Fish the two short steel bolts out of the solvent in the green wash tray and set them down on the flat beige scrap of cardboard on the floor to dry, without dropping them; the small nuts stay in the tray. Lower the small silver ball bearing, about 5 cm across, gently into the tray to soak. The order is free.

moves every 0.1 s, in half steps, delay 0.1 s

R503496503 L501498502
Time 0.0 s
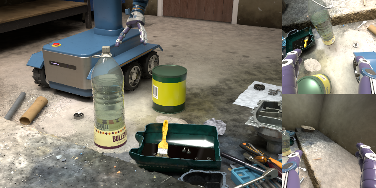C524 R296547649529510405411468469126t500425646i512574647m488574647e305469736 L488606631477573436420523555126t500575645i512426647m488426647e499512610

R500496504 L501500502
hold
L500500500
hold
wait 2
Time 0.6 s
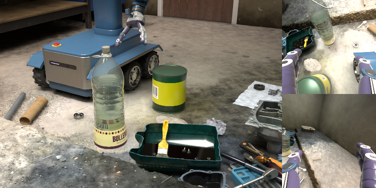C524 R296547649529510405411468469126t500425646i512574647m488574647e305469735 L488606631477573436420523555126t500575645i512426647m488426647e499512610

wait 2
R500496506 L503500497t500499500i500501500m500501500
R500490506 L517506467500498494500t500488500i500512500m500512500
R501482504 L531512433499496487500i500512500m500512500
R501478504 L542516412498496484500t500489500i500511500m500511500
R500480504 L546516406500496483500t500493499i500511499m500511499
R500480504 L547514403502498484500t500494500i500511500m500511500
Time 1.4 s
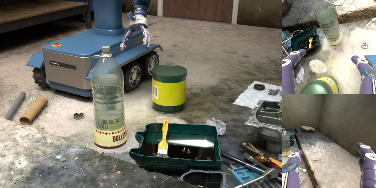C524 R296545649529510405411468469126t500425646i512574647m488574647e305468738 L494609619484574435421530553108t500563646i512438647m488438647e509502610

R500478506 L547512403503498486500t500494500i500511500m500511500
R500478506 L549508403505500485500t500494500i500512499m500512499
R500478504 L550506404507502486500t500493500i500512495m500512495
R500480504 L555502400508502488500t500492500i500505500m500505500
R500478506 L554498405509502490500t500491500i500504496m500504496
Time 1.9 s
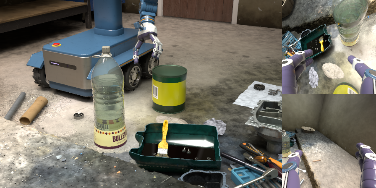C524 R296540649529510405411468469126t500425646i512574647m488574647e305465743 L506613592495577437425539554081t500554646i512456645m488456645e524489616

R500478506 L557490406511504491500t500491496
R500478506 L556484408514506492500t500496497i500501499m500501499
R500478506 L554478416514508492500t500495500i500506498m500507498
R500478506 L552474421514508492500t500498498i500500499m500500499
R500480506 L548470431515508494500t500492498i500504499m500504499
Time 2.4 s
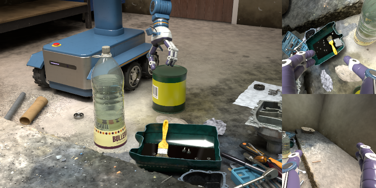C524 R296535649529510405411468469126t500425646i512574647m488574647e306464748 L520612566499584446431539562067t500544643i512460642m488460642e530485620

R501480508 L540468443516510496500t500486497i500507500m500506500
L527474465511506496500t500501498i500498500m500498500
R500492506 L513484490
hold
L499492509500500500500
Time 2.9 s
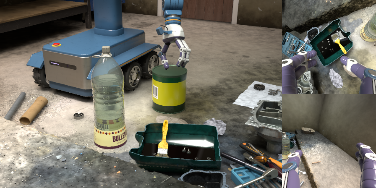C524 R296532649529510405411468469126t500425646i512574647m488574647e306463751 L528607553499589455437535569058t500538641i512463641m488463641e527483618

L499490509
hold
hold
hold
R501494508
R502492510
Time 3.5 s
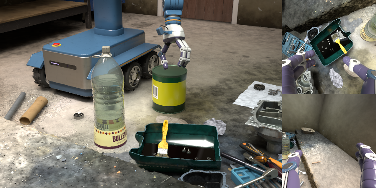C524 R296532649529510405411468469126t500425646i512574647m488574647e306463751 L528608553499589455437534569064t500541640i512460641m488461641e527483618

L499490507
hold
hold
L506480498504502499500
L516472487509504494500
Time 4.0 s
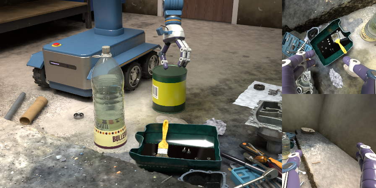C524 R296532649529510405411468469126t500425646i512574647m488574647e306463752 L529608553499589455437534570064t500541640i512460641m488461641e527483618

L519468482510504492500
L517464478510504492500
L529450465514504486500
L543436452518506480500
L549432446518504480500
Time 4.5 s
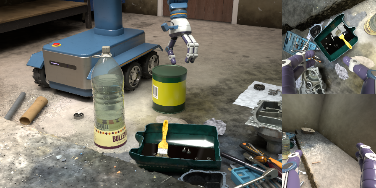C524 R296532650529510405411468469126t500425646i512574647m488574647e306463752 L536599544507593465443532576064t500541640i512460641m488460641e525481616

L546438447515502483500
L535448453510502487500
L524462469505502491500
L514476486
hold
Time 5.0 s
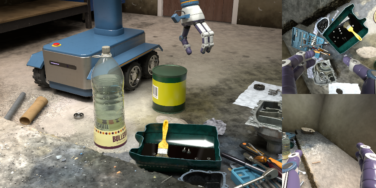C524 R296532649529510405411468469126t500425646i512574647m488574647e306463752 L546587531517595474449531580064t500541640i512460641m488460641e515484610

L500494506499500498500
hold
hold
R501500508 L501498508
R501506508e499506455 L501504508e484528492
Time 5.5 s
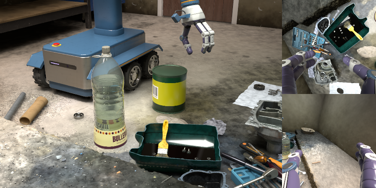C524 R296532650529510405411468469126t500425646i512574647m488574647e306463752 L546587530517595474449531580064t500541640i512460641m488460641e514485610

R500514506e500516457 L501512508e484536493
R500520506e499524460 L501520508e484542493
R500528506e498530458 L499526507e482550492
R500534506e499534455 L499532507e482556492
R500542506e498538451 L499540507e479564491
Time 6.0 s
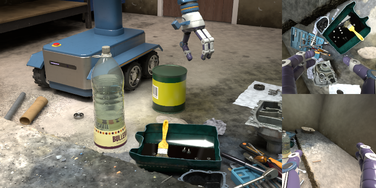C524 R296539650529510405411468469126t500425646i512574647m488574647e306469752 L546594530517595474449531580064t500541640i512460641m488460641e514490610

R500548506e498542447 L500546506e477570490
R500546506e499542449 L500544506e479568491
R502538506e500540457 L499536507e482560492
R501532504e500536461 L499532507e484556493
R500538506e499540460 L500536506e484560493
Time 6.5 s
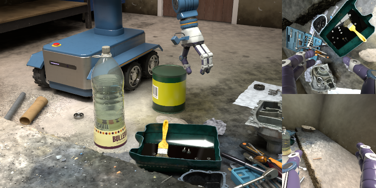C524 R296551650529510405411468469126t500425646i512574647m488574647e306480750 L546606530517595474449531580064t500541640i512460641m488460641e513503609

R500536506e500540461 L500536506e484558493
R500536504e499540460 L499536507e484558493
R500538504e499540460 L499536507e484560493
R502538506e500542463 L499536507e484558493
R502534506e499540466 L498532505e487554494
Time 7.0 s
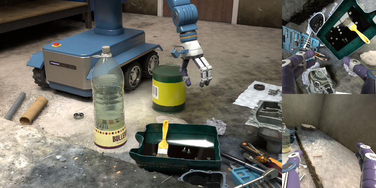C524 R296563649529510405411468469126t500425646i512574647m488574647e306491749 L546618530517595474449531580064t500541640i512460641m488460641e513515609

R500536506e500540463 L500536506e484558493
R500538504e500540461 L500536506e484560493
R500536504e500540463 L499536507e487556494
R500538506e500542463 L498536505e485558495
R502538506e498542464 L500536506e484560493
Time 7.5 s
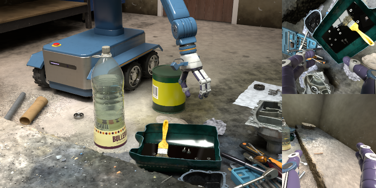C524 R296575650529510405411468469126t500425646i512574647m488574647e306504749 L546630530517595474449531580064t500541640i512460641m488460641e512528609

R501536504e498540464 L500536506e487556494
R501536504e499540466 L499534507e487554494
R500536504e500542468 L498534505e487556494
R500540506e499544466 L500538504e487560494
R500538506e500542468 L500538504e487558494
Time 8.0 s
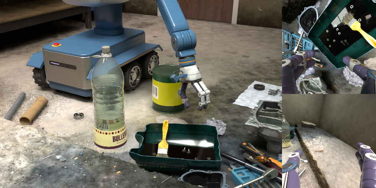C524 R296585649529510405411468469126t500425646i512574647m488574647e306513749 L546640530517595474449531580064t500541640i512460641m488460641e512537609

R501536504e500540468 L499534507e488554496
R501536504e499540466 L498534505e488554496
R501538504e499542466 L500538506e487558494
R501536504e499542470 L500538504e488556496
R501538504e500544468 L500538504e488558496
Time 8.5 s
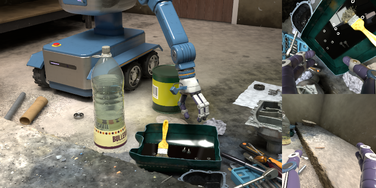C524 R296597649529510405411468469126t500425646i512574647m488574647e306526748 L546652530518595474449531580064t500541640i512460641m488460641e512550609

R500540504e498544468 L498538505e490556496
R500540504e499544470 L498538505e490556496
R501540504e498546468 L500538504e490558496
R501538504e500544472 L500538504e490556496
R501538504e500544472 L500538504e490556496
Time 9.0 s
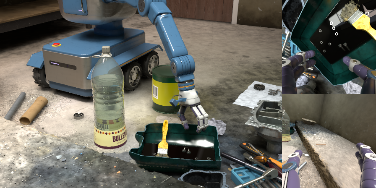C524 R296607649529510405411468469126t500425646i512574647m488574647e306536748 L546662530518595474449531580064t500541640i512460641m488460641e512560609

R501540504e499546470 L500540504e490558496
R501538504e500544472 L500536504e490554496
R500534504e500542478 L498532505e492548497
R500524504e500536483 L500522504e495540498
R501518504e501528480 L500518504e492536497
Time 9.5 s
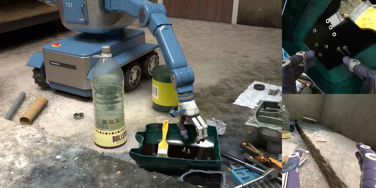C524 R296618650529510405411468469126t500425646i512574647m488574647e306547748 L546673530517595474449531580064t500541640i512460641m488460641e512571609

R501508504e498516475 L498510505e490526496
Re500508474
hold
hold
hold
L503506507491494504500
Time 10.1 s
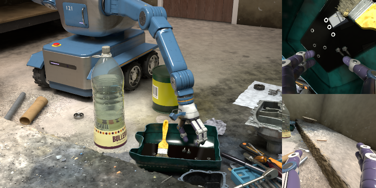C524 R296620650529510405410468469126t500425646i512574647m488574647e306551750 L546675531517595474449531580064t500541640i512460641m488460641e513574609

L506516510481490507500
L509522511481490507500
L506524509487494505500
L503522507493496503500
L502518506
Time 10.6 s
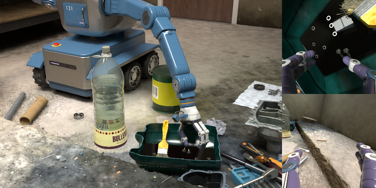C524 R296620650529510405411468469126t500425646i512574647m488574647e306551750 L547680531515592465443537573064t500541640i512460641m488460641e516574611

L503512503
L505510502
L510504503
L513500501
L518498501
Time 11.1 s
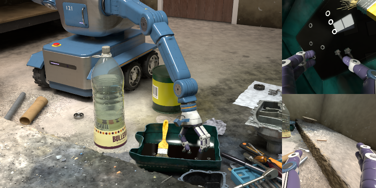C524 R296620650529510405411468469126t500425646i512574647m488574647e306551750 L549684531514592464442538572064t500541640i512460641m488460641e514579610

L516498502
L510498503
hold
hold
hold
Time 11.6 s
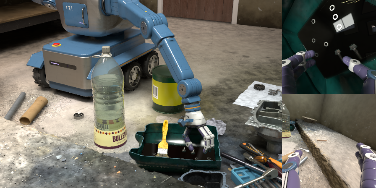C524 R296620650529510405411468469126t500425646i512574647m488574647e306551750 L552684531514592464442537572064t500541640i512460641m488460641e514582610

L499484503t500499499i500503495m500503495
L499474503t500492493i500512489m500512489
L496468506500494504500t500488489i500512490
L489474509501486508500t500490491i500511494m500510494
L485482510501478513500i500508498m500508498
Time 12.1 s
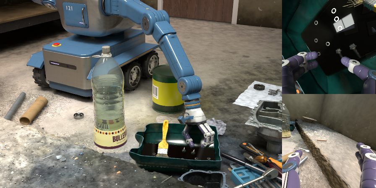C524 R296620650529510405411468469126t500425646i512574647m488574647e306551750 L552680531514592464440537571047t500534634i512470632m488470632e516578611

L483494511502474516500t500498499m500505500
L480500515503472518500t500497500i500505500m500505500
L477502513500470517500t500494500i500505500m500505500
L479502513500470517500t500495499i500501499m500501499
L479504513501470519500t500491496i500505497m500505497
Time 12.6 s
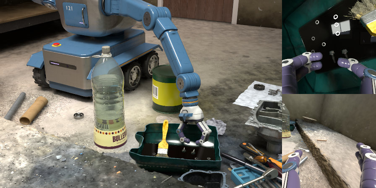C524 R296620650529510405411468469126t500425646i512574647m488574647e306551750 L547680533509594468421526555030t500526630i512479631m488479631e517575611

L478504515501470519500t500497500i500502500m500502500
L478504515503470518500t500497501i500501501
L481502512502472516500t500498500i500503500m500503500
L483502511502476514500t500499501i500500501m500500501
L485500510501480513500t500497499i500504499m500504499
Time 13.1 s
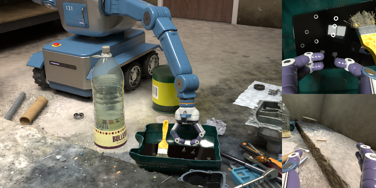C524 R296620650529510405411468469126t500425646i512574647m488574647e306551750 L542682536502596472406511531021t500520629i512482630m488482630e517574611

L489500509499484509500t500501501i500498501m500499501
L494498507500492504500
hold
Li500499500
Lm500499500
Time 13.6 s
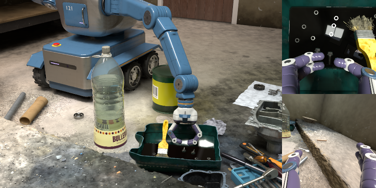C524 R296620650529510405411468469126t500425646i512574647m488574647e306551750 L539682537498596472402504520021t500520629i512482631m488482631e517574611

hold
hold
L500494504
hold
L500494504
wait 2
L497510503
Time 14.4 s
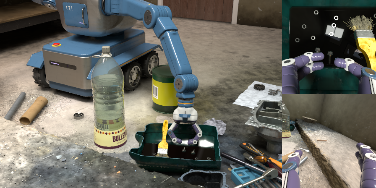C524 R296620650529510405411468469126t500425646i512574647m488574647e306551750 L540682538498596472402504521021t500520629i512482630m488482631e518573612

L497524503
L497528503
L499520503
L499514503
L500510504
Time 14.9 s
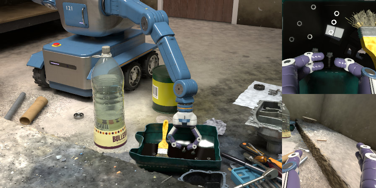C524 R296620650529510405411468469126t500425646i512574647m488574647e306551750 L539688537498596472402504521021t500520629i512482630m488482631e514579610

L497504503
hold
L499496503
hold
Lt500495500i500505500m500505500
hold
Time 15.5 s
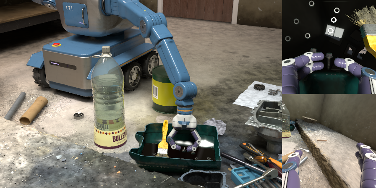C524 R296620650529510405411468469126t500425646i512574647m488574647e306551750 L539690538498596472402504521021t500520629i512482630m488482631e513581610

Lt500495500i500505500m500505500
Lt500497500i500505500m500505500
Lt500497500i500505500m500505500
L499496503501502502500t500497500i500505500m500505500
Lt500497500i500505500m500505500
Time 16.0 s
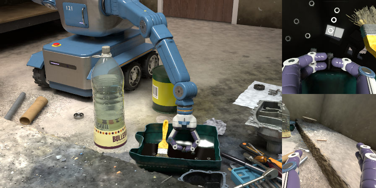C524 R296620650529510405411468469126t500425646i512574647m488574647e306551750 L539690538498596472402504521008t500514629i512489631m488489631e513581610

Lt500501500i500501500m500505500
Lt500500499m500501499
Lt500497498i500502498m500501498
hold
Lt500496498i500503498
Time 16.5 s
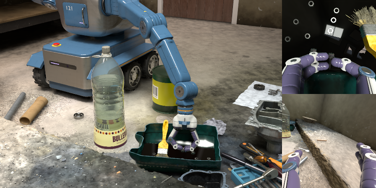C524 R296620650529510405411468469126t500425646i512574647m488574647e306551750 L539690538497596473402503521004t500513629i512491631m488493630e513582610

Lm500501500
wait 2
R501494502 L500492504
R501482502e499486470 L500482504e492498497
R501468504e499470470 L499468503e490486497
R500454504e498460475 L498454501e490472497
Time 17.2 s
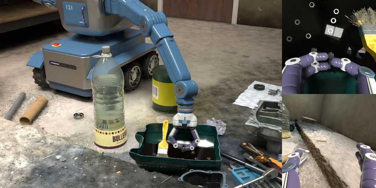C524 R296618649529510405411468469126t500425646i512574647m488574647e306550750 L539687538497596473402503521004t500513629i512490631m488493630e513580610

R500446504e500458483 L499444503e497458497
R501446504e500458483 L500444504e497458499
R502452506e498458475 L500452504e492470497
R500456506e499458470 L501456504e488474496
R500452504e499456470 L500452504e490470496
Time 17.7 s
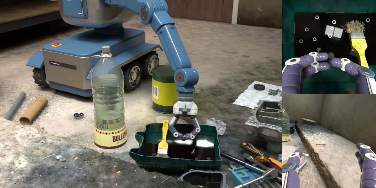C524 R296606649529510405411468469126t500425646i512574647m488574647e306539751 L539675538497596473402503522003t500512629i512490631m488493630e514568610

R501454504e498456468 L499452503e490470496
R501456504e498458468 L499456503e488474496
R502454506e499458470 L500456504e490472496
R500454506e499456470 L500454504e490472496
R500460506e498456462 L501458504e485478495
